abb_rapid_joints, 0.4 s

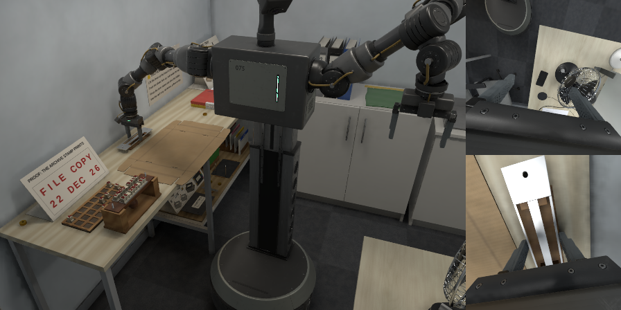R joints 102 124 -143 67 -48 9 -142, -60 -759 26, 0 0 -100, 3 -100 0, 61. L joints 0 133 7 110 -77 42 118, 354 524 502, 0 0 -100, 0 100 0, 110. Torso joints 821. Base. Camera 1315 448 976, -77 -36 -52, -41 91 -2
T_ROB_R: MoveAbsJ [102.4,124.4,-142.6,66.8,-47.9,8.9,-142.4], vmax, fine, tool0;
T_ROB_R: g_MoveTo 61.2;
T_ROB_L: MoveAbsJ [-0.5,132.7,6.7,110.4,-77.3,41.5,118.1], vmax, fine, tool0;
T_ROB_L: g_MoveTo 110.0;
Set_torso [821.1];
Set_base [0.0,0.0,0.0];

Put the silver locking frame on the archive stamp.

T_ROB_R: MoveAbsJ [99.7,124.7,-139.8,69.1,-48.5,8.6,-141.4], vmax, fine, tool0;
T_ROB_R: g_MoveTo 47.8;
T_ROB_L: MoveAbsJ [-0.5,132.6,6.6,110.4,-77.3,41.5,118.0], vmax, fine, tool0;
Set_base [0.1,0.0,0.0];
